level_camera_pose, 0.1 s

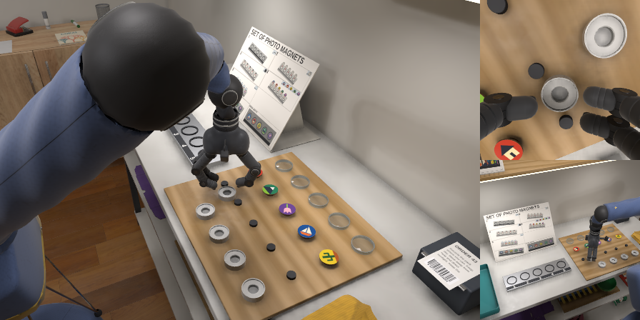R -33 622 776, -1 100 1, -100 -1 8, 44, tips 0 -34 159, 15 32 160, -15 32 160. Base. Camera 672, 0 57 82, 100 0 0
R492655444499600501400499508044t500500500i500500500m500500500 B500500500

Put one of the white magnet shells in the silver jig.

R492656444500600501400500508044
